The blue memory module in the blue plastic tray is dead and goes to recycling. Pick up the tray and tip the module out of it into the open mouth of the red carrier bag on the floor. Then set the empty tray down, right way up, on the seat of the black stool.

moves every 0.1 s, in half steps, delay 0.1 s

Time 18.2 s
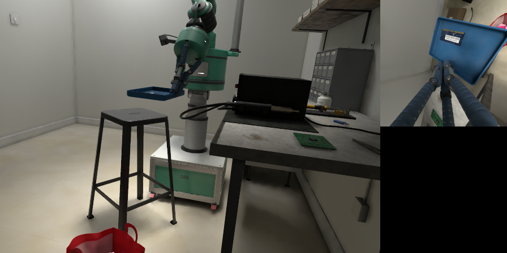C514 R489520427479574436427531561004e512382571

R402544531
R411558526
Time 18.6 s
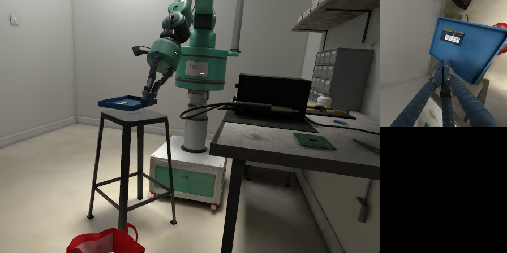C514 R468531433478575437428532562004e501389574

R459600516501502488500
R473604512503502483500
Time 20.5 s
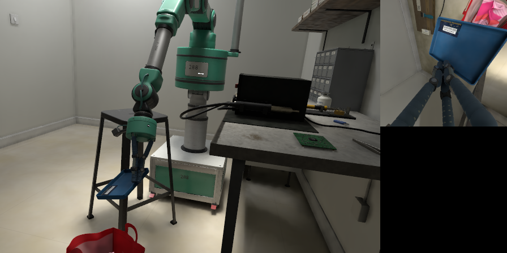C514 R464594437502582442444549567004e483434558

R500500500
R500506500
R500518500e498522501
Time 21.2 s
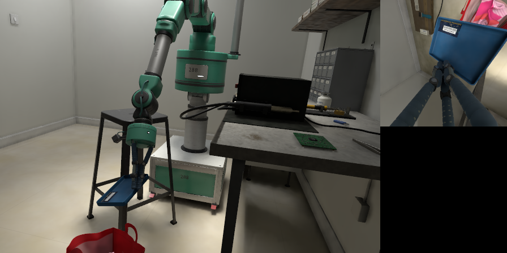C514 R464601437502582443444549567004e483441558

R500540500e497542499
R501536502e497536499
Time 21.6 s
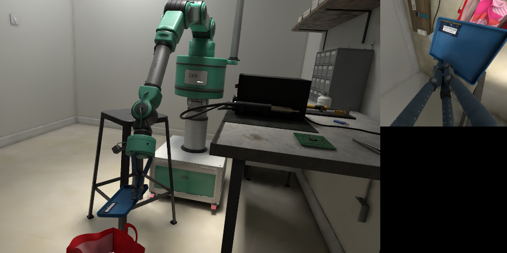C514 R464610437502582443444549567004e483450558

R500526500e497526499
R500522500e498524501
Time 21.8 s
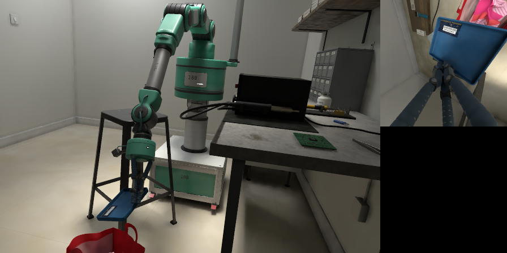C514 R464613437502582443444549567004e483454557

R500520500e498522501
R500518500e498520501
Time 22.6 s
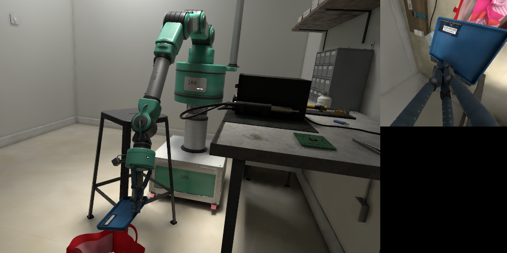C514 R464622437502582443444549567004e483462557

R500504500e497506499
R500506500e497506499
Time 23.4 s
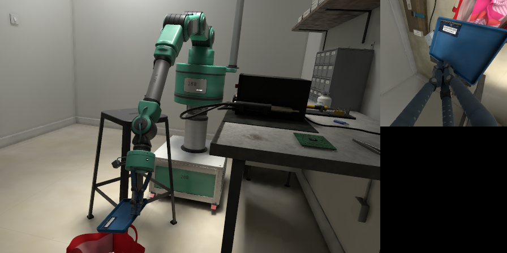C514 R464623437502582443444549567004e483464557

R500504500e498506501
Re498502501
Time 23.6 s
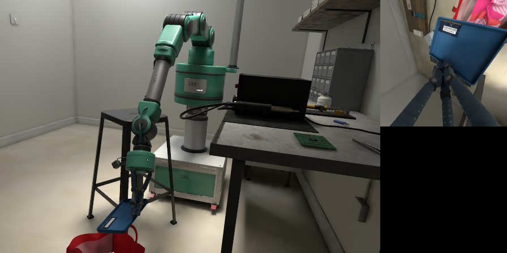C514 R464624437502582442444549567004e483464557

R500500500
hold
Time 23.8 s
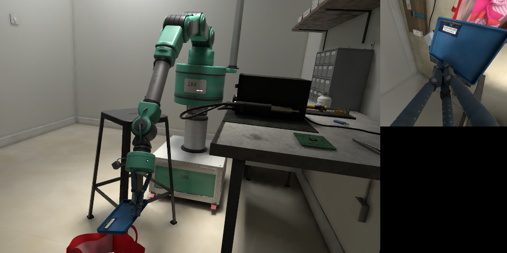C514 R464624437502582442444549567004e483465558

hold
hold
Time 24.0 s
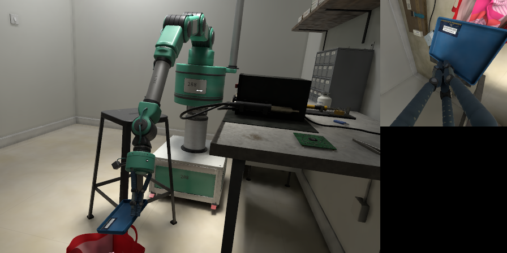C514 R464624437502582443444549567004e483465557

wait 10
R498494495501506493500
R494488487502514486500
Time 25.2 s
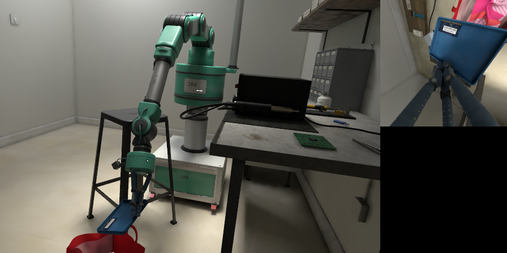C514 R464624437502582443444549567004e483465557

R489482481503520481500
R486480478501524478500
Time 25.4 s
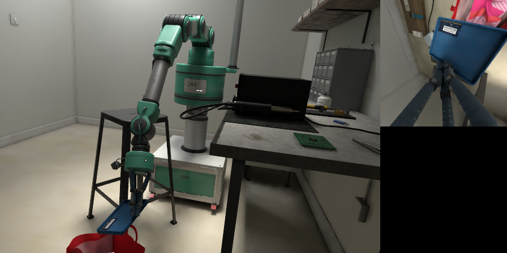C514 R463623436503582443450551570004e482464556

R481482478499526474500
R480484480499526474500
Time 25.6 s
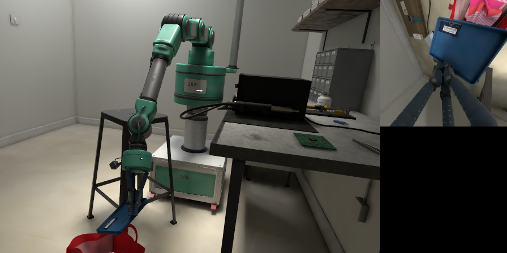C514 R462621433505582443461554575004e481464556

R478486481498528475500
R478486481495528474500
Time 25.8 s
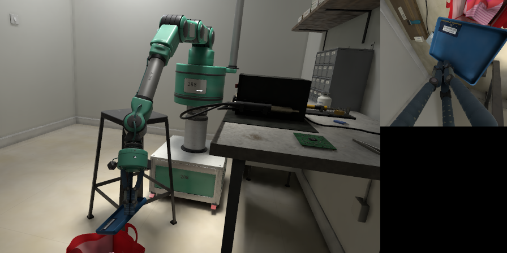C514 R459620431508582443475557578004e478465556

R476486485495526474500
R475488489493526475500
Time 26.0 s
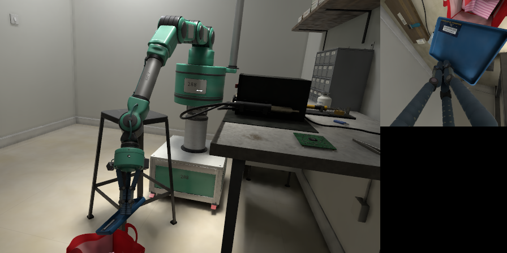C514 R457618429509580440489560579004e477466557

R474490492491526475500
R475492494491526475500
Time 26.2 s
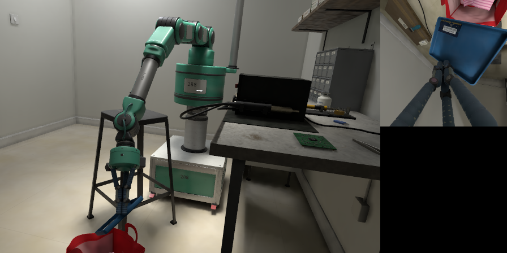C514 R454617428511578438503562578004e474467558

R472492495489526476500
R471492500489526476500
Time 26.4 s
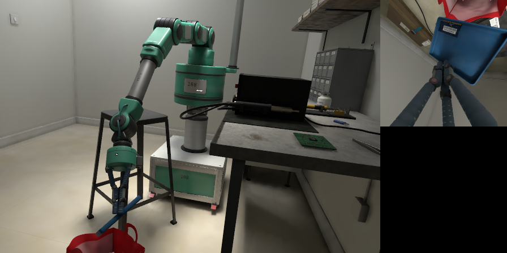C514 R452616427512574434517564575004e472468559

R472494501488526479500
R473490503487526480500
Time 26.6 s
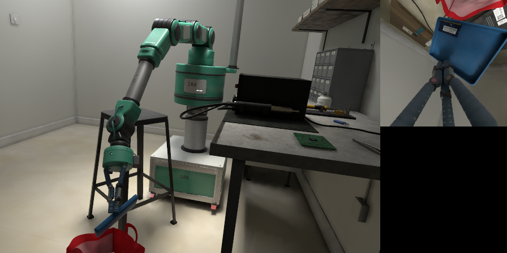C514 R449616427512571430530565570004e470469560

R475492507486528478500
R474492510484528479500
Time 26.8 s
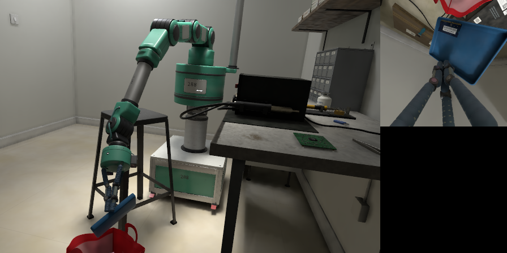C514 R446615427510566426541565564004e469469560

R474494511483526481500
R475494513483526481500
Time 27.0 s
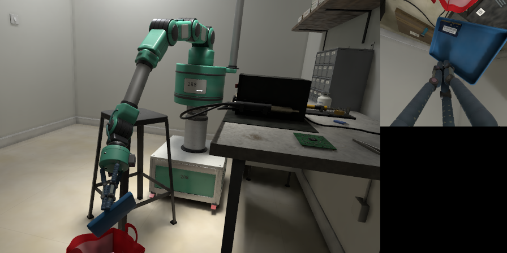C514 R443614428507561421553564555004e467469561

R479496516481526482500
R482496519479528483500
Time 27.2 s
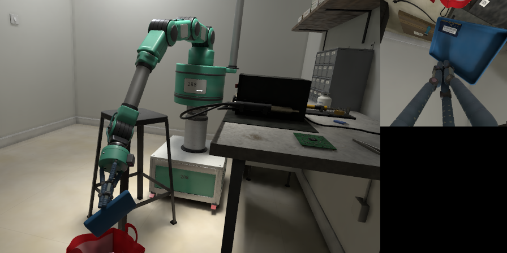C514 R440614430503556417563563545004e466470562

R483498521479528483500
R484500523477526484500
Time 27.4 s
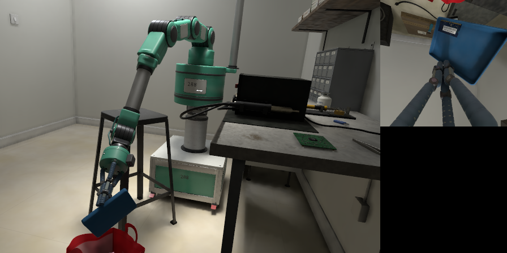C514 R438613432498549413571562534004e467471563

R486502524478526486500
R489502525477528488500
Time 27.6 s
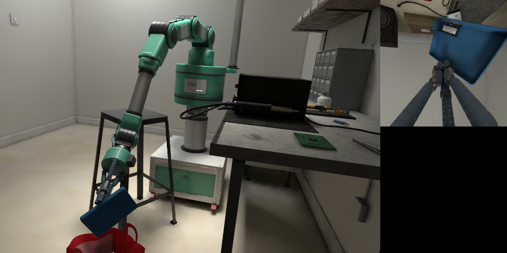C514 R436613434492543410577559521004e467473563

R492502526475528489500
R494506527475528489500
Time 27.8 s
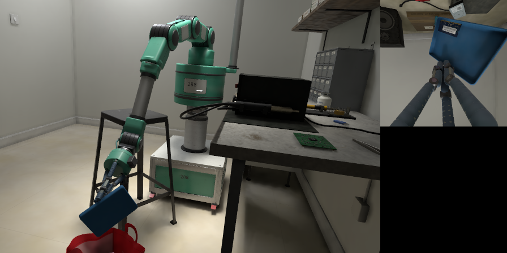C514 R435613437485536408582557508004e469475563

R497506528476528491500
R501506526474528492500
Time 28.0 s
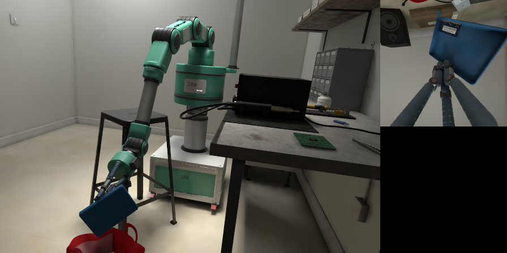C514 R434614440477528407584553495004e471479563

R503508527473526494500
R506510528473526494500
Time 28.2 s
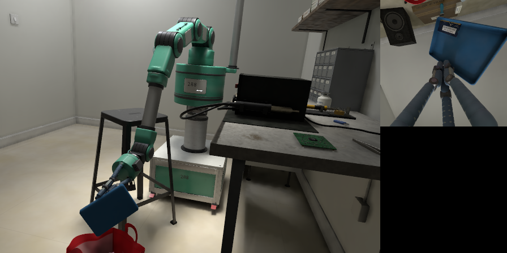C514 R434615443468521408585549482004e475484563

R509510525472528495500
R512510521472528497500
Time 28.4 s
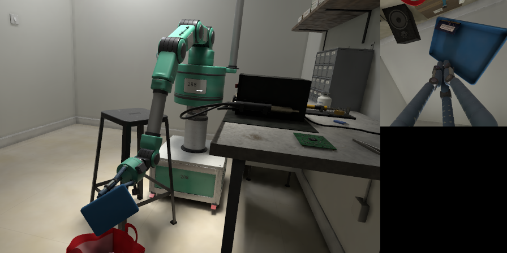C514 R434616446459513409584545469004e479490563

R513512520478522499500
R511508515485516500500
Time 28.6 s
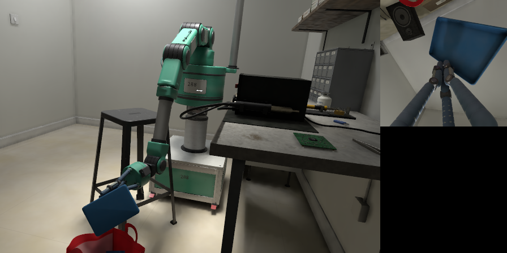C514 R435617449450505413580541456004e485497563

R507504506491510500500
hold
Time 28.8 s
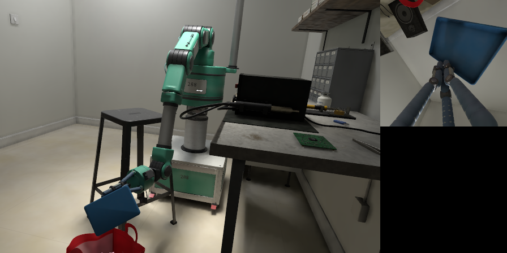C514 R436618451445499417577538449004e489502564

hold
R500498500
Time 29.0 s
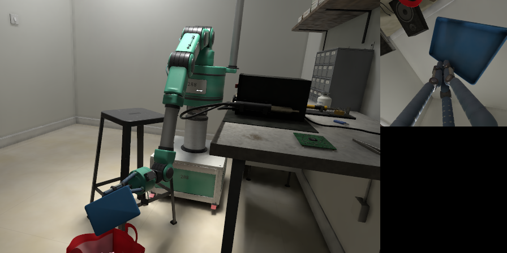C514 R436618451443498418576537447004e490504564

hold
hold
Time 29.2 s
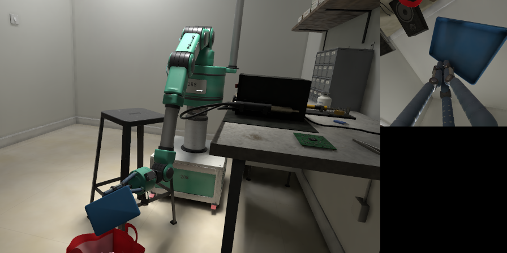C514 R436618451443498418576537447004e490504564

R500472500503498501500
R501440502507496506500
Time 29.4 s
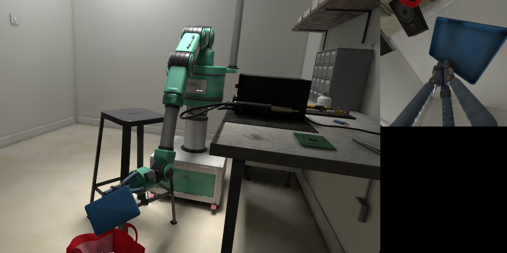C514 R436618451443498418576537447004e490504564

R501414502515494509500
R500410504522492514500
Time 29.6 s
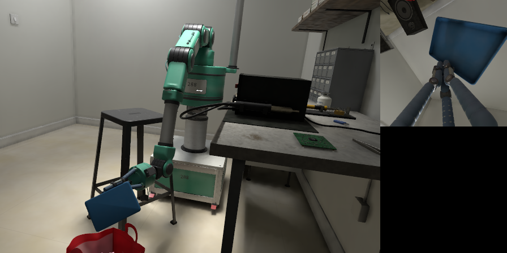C514 R436612451445499417576539449004e489496562

R500400509523490518500e476356476
R500402515526490519500
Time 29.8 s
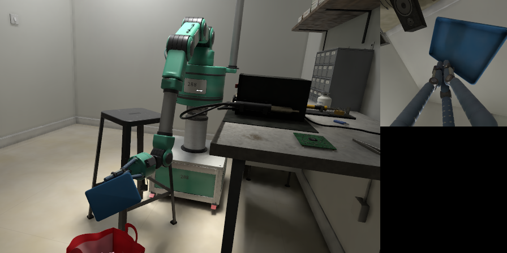C514 R437603452447503415576547455004e487481560

R500398520526490519500
R502396523528488518500
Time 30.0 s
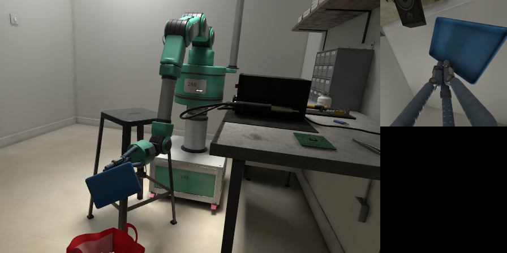C514 R437592453450508414574556463004e484465558

R502398530529488520500
R502396539529488520500
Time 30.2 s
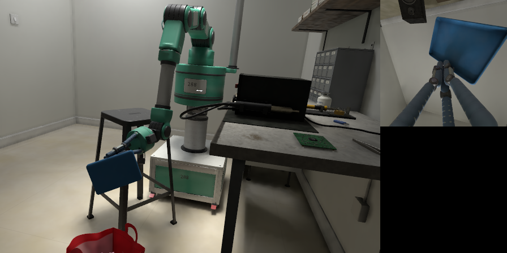C514 R437581456453514413571565472004e482449559

R501398546531488521500
R502398549531488521500
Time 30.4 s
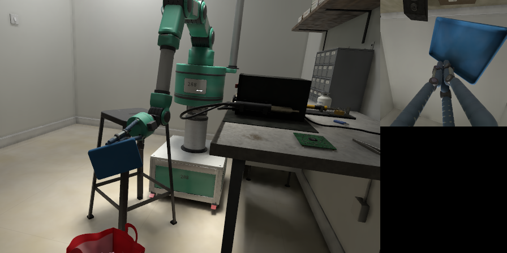C514 R437570460456520413567572483004e481434562

R503404556529488520500
R502408563529488520500
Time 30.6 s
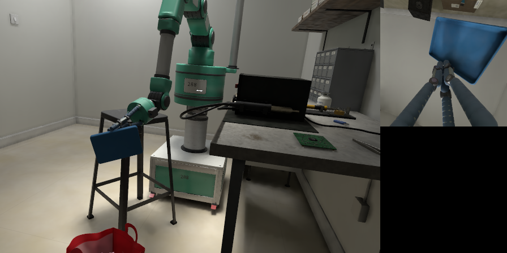C514 R438560465458527413561579495004e480418567

R502412569531488521500
R504416573531486521500
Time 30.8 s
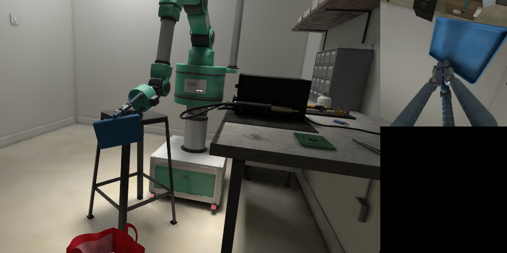C514 R438550472460533415555583506004e480404573

R503422580531488521500
R501428587530488519500
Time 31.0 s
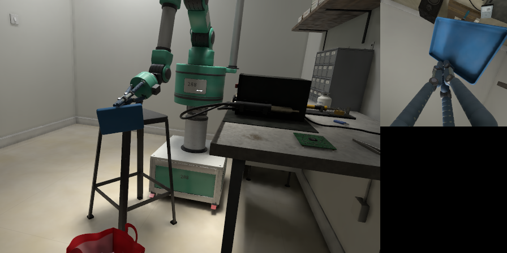C514 R439541480461539417548586518004e480390580

R504432592530488519500
R504440597531488521500
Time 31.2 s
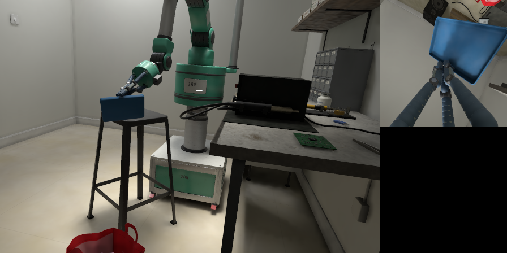C514 R439533489462546420540587530004e481378588

R504450601531488521500
R503458604531488521500
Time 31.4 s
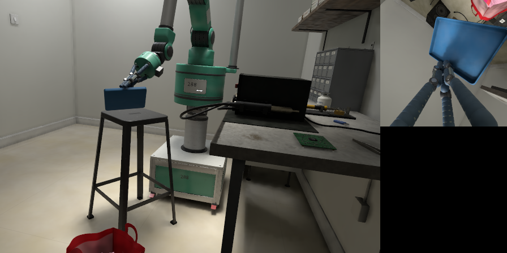C514 R439526500462552423532585542004e483368597

R502468608531488521500
R504476612531488521500
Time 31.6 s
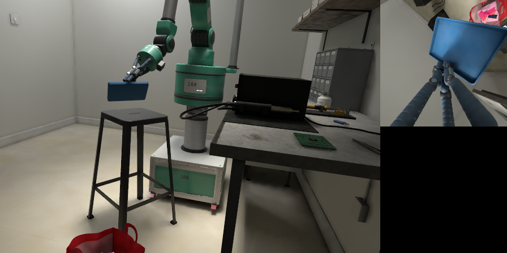C514 R439522511461557428523582552004e485360605

R503488615531488521500
R503502615533488520500
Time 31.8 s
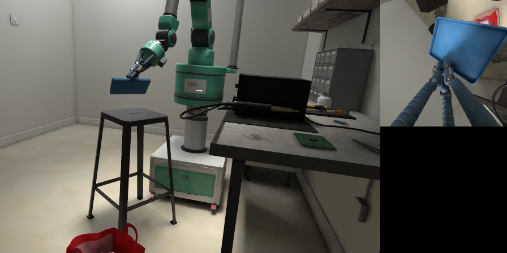C514 R440519523460561432514577562004e486353613

R504516612531490521500
R503530610531490521500
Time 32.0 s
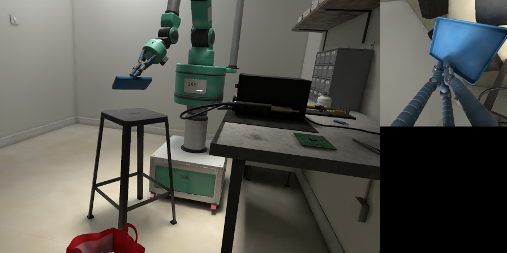C514 R440519535458566438505570571004e487349618

R503548604531488521500
R503564595531488521500
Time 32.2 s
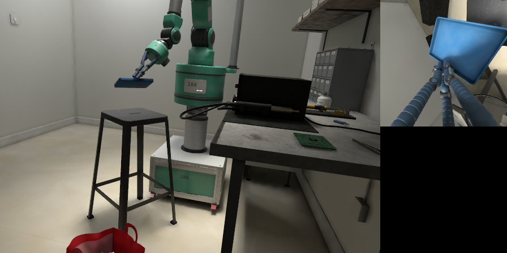C514 R441522547455569443497562578004e488348620

R504578582531488521500
R501590567531490521500
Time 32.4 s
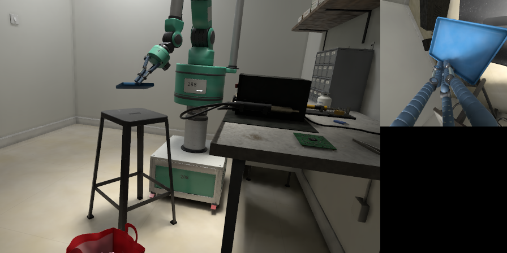C514 R441529558452572449488552584004e486350618

R499594553528492518500
R501590537519494513500
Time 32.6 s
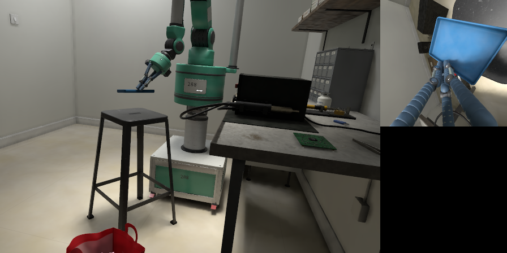C514 R441538565449573455481541589004e484357610

R502578523510496507500
R502562514
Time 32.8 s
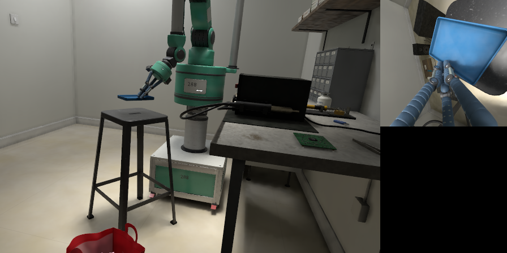C514 R441548569446574459476533591004e482366602

R501544506
R502532504502500499500
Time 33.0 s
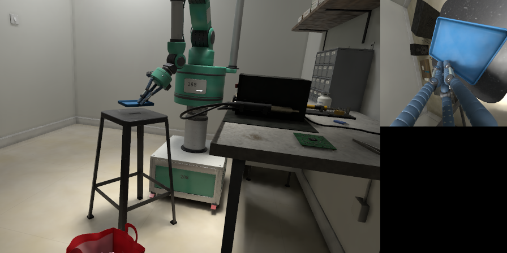C514 R441555571445574460476532592004e480373596

R500520500
R500514500
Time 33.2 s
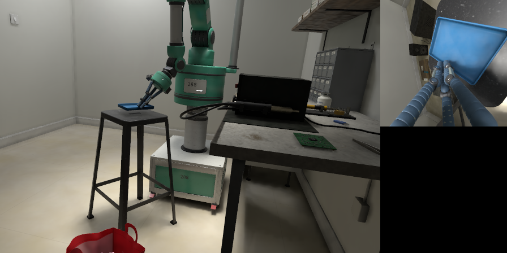C514 R441559571446574460476531592004e479377594

R500510500
hold
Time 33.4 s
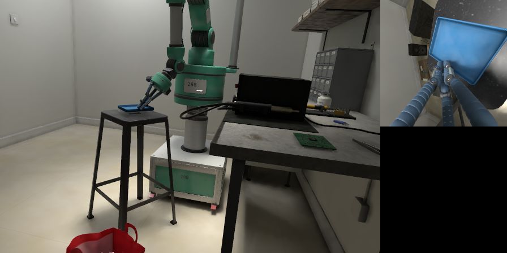C514 R441561571446574461476531592004e478379593

hold
hold
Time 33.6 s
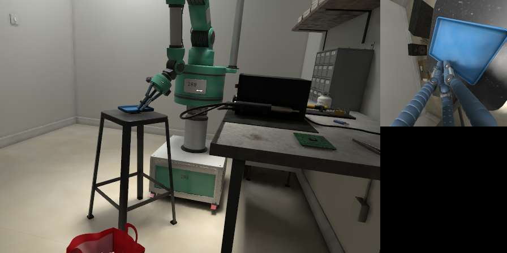C514 R441562571446574461476531592004e478379592

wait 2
R500502500
R500506500
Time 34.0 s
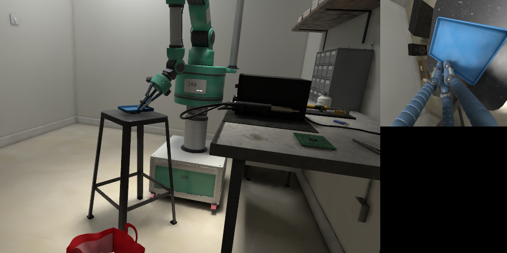C514 R441562571446574461476531592004e478379592

R501508502
R501508502
